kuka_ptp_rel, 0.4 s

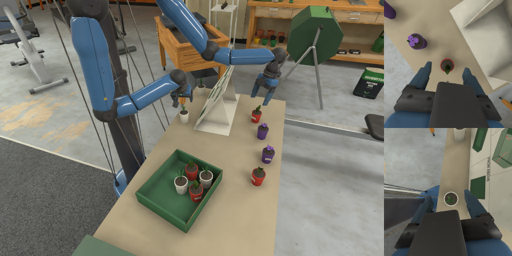R joints -51 -13 118 28 -85 -53, 225 128 949, -17 53 -83, 96 28 -1, 78. L joints 7 35 62 11 -108 -135, 603 249 950, -18 -22 -96, -76 65 0, 78. Torso joints 781. Base. Camera 621 -751 1573, -28 70 -65, 94 35 -3

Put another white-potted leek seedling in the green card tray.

R: PTP_REL {A1 -0.46, A2 0.12, A3 -0.23, A4 -0.12, A5 0.38, A6 -0.33}
L: PTP_REL {A1 0.43, A2 0.97, A3 -1.88, A4 -0.23, A5 0.36, A6 -1.37}
